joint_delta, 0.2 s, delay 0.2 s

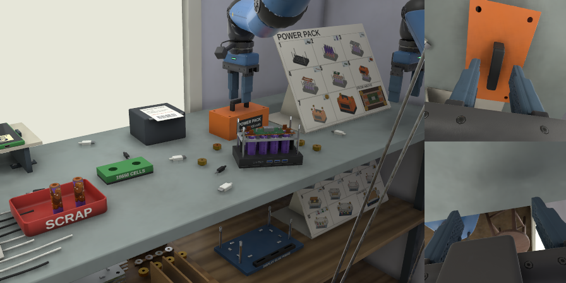R joints 40 2 113 0 -114 -40, 351 -443 103, 0 0 -100, 0 -100 0, 94. L joints -27 47 42 0 -89 -60, 619 -63 102, 0 0 -100, 100 5 0, 40. Torso joints 746. Base. Camera -272 706 417, 75 -56 -36, -60 -80 0

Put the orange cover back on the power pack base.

L500511445500544500500 B500500500
